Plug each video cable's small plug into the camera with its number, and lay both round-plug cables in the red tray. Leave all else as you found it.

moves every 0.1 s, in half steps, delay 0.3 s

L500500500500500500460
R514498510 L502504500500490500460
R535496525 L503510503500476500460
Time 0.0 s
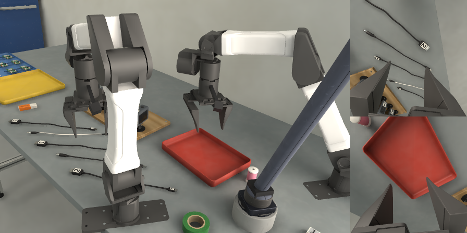C529 R535621448503600499403503475075 L451618426501600499403501476075

R567490540 L505516505500456502471
R596482555 L506522510500440502500
R610476563 L510526511500430502500
R616476566 L512526511500426500500
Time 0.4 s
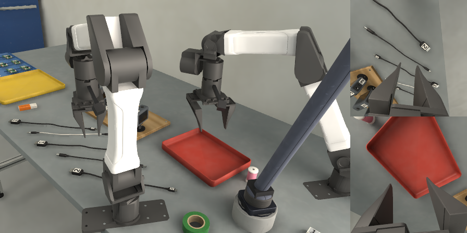C529 R541620452504600498403504476075 L452619426501600499407500462022

R616478566 L512526511498424500500
R618478567 L509526512498426501500
R616478566 L509530512500428502500
R610478563501500502500 L507538512500430502500
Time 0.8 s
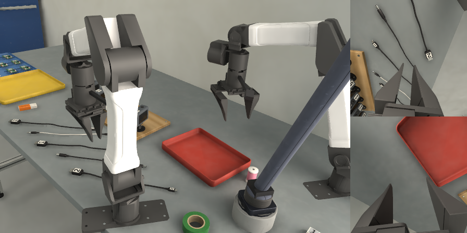C529 R563616465504600499403503476075 L454623429501600499435500424022

R594482553 L506544508500442502500
R573486540 L505548505498460501500
R548492524 L502540500498480500500
L500524498
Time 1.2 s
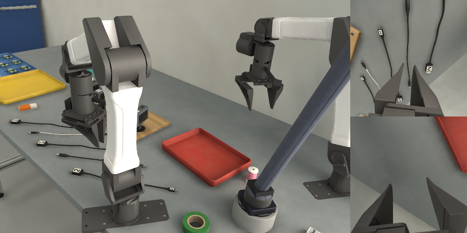C529 R583613477502600500403502476075 L456630431500600499474499403022

L500510498
hold
hold
L500510500500502502500
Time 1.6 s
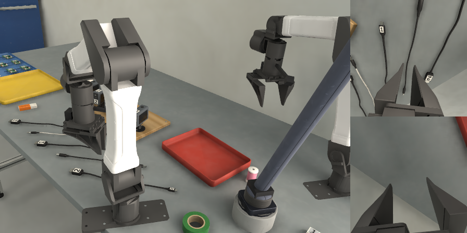C529 R589613480503600499403502476075 L456635431500600498482499402022

L501522502500510502500
L499530504500512502500
L499530504
L500526502
L500520500
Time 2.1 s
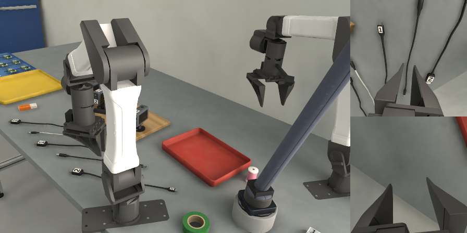C529 R589613480503600499403502476075 L456638432499600499478498402022

L500518498
L500516498
L500514498
L501514496498502501500
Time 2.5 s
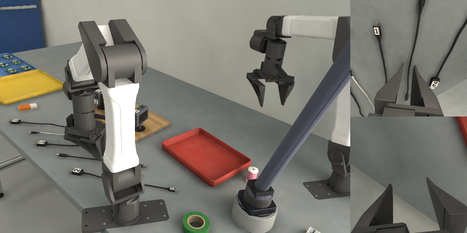C529 R589613480503600499403502476075 L456642432499600499478499403022

L501512496498502501478
hold
hold
hold
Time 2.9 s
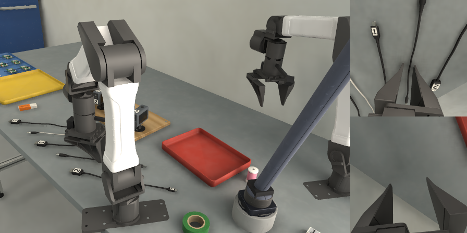C529 R589613480503600499403502476075 L456643432499600499477499403016

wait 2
L503482495
L505450495498502500500
L508408500500504500500
L511382507504510501500
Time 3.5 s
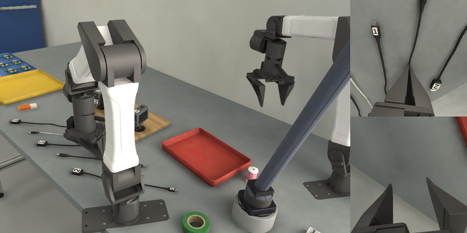C529 R589613480503600499403502476075 L456642432499600499477498403001

L529376509504520501500
L552386506502530500500
L586412510500536500500
L611440516500536500500
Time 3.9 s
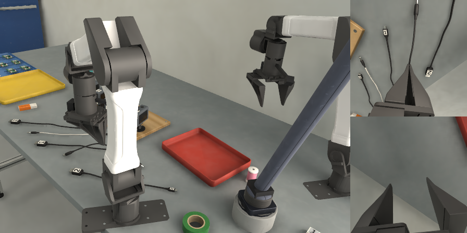C529 R589613480503600499403502476075 L459623433500600500472500404001

L626462522498536500500
L630470524498534501500
L630478523500532502500
L631484519500532500500
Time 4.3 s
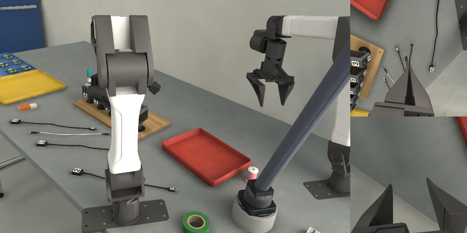C529 R589613480503600499403502476075 L478611436500600499449499414001

L625484517500532502500
L617482517500530502500
L599484515500524500500
L572488507500518498500
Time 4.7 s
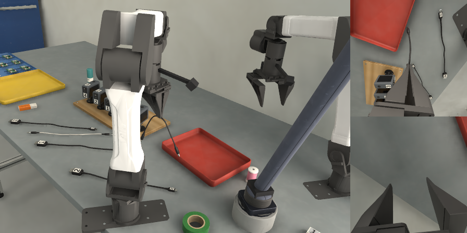C529 R589613480503600499403502476075 L503607440499600500432500427001

L543494502500512500500
hold
hold
hold
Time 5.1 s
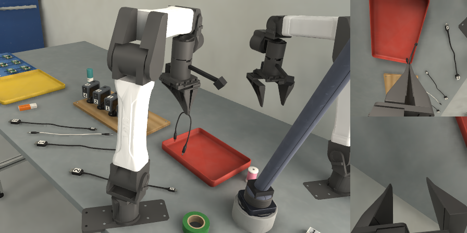C529 R589613480503600499403502476075 L517605441500600501423500436001

hold
hold
hold
hold
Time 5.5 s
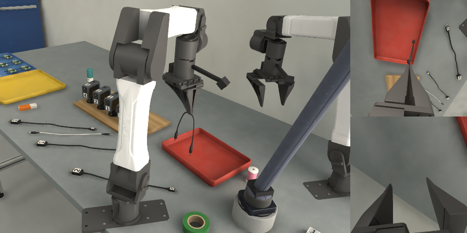C529 R589613480503600499403502476075 L518605442500600501422500437001

hold
hold
hold
hold
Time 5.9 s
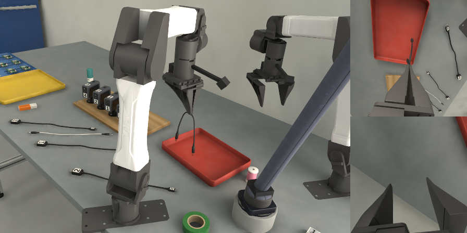C529 R589613480503600499403502476075 L518605442500600501422500437001

hold
hold
hold
L503524503
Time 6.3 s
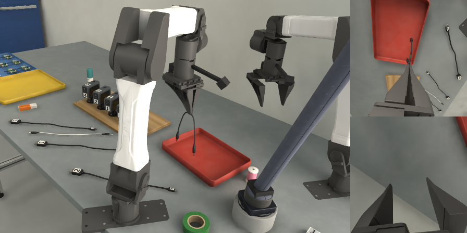C529 R589613480503600499403502476075 L518605442500600501422500437001

L506550508498498501500
L518568521
L531568534
L547564544
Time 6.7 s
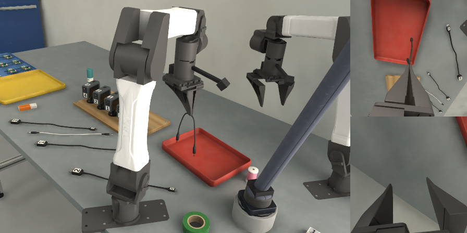C529 R589613480503600499403502476075 L519609442500600501423500437001

L553560545
L555562544
L550564541
L541572536
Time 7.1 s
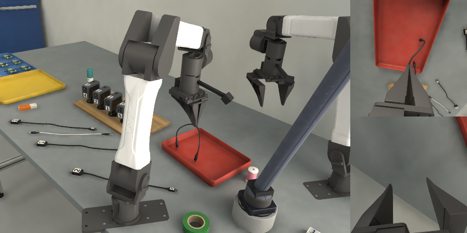C529 R589613480503600499403502476075 L526621449499600500423499436001

L534578531
L524570522
L515556514500500502521
L507534506
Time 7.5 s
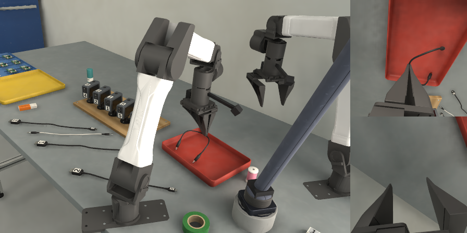C529 R589613480503600499403502476075 L535634456499600500423499436001

hold
hold
hold
hold
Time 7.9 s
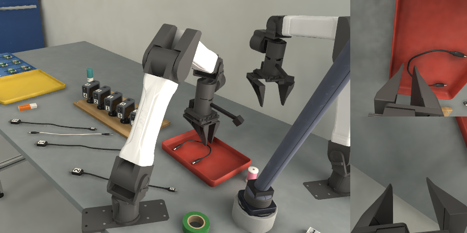C529 R589613480503600499403502476075 L537640458499600500423499437022

hold
L497480497
L486452497500496500500
L459430501502490500500
